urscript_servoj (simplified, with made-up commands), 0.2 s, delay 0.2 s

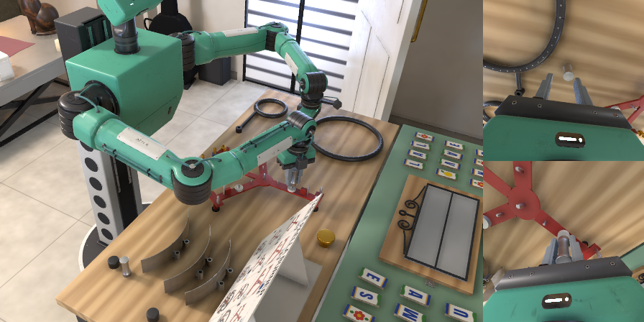R joints 82 6 -81 75 79 -96 -73, 627 60 86, 0 -2 -100, 63 78 -1, 24. L joints 89 58 -91 105 -92 88 -133, 569 323 90, 0 0 -100, 0 -100 0, 44. Torso joints 559. Base. Camera 968 -973 1006, -36 70 -62, 88 48 3
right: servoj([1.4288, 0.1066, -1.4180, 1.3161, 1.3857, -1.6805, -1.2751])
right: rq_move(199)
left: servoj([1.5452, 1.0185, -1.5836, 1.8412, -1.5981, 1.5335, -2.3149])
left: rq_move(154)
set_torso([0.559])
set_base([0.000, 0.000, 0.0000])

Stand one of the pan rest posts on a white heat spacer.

right: servoj([1.4179, 0.1065, -1.4234, 1.3136, 1.3767, -1.6707, -1.2776])
right: rq_move(253)
set_base([0.000, 0.000, 0.0001])
